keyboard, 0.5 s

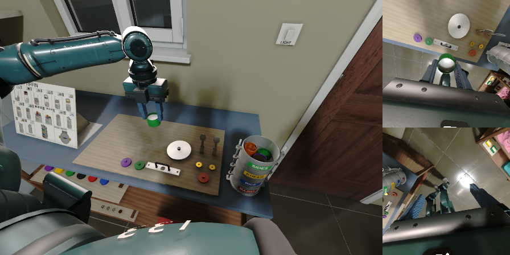R 448 233 0, -1 100 0, 62 0 -78, 110. L -124 306 383, -1 100 0, 98 1 -19, 41. Base. Head 23 43. Camera 613, 0 68 73, 100 0 0

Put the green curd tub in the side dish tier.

L> d116 s16 e19 x10
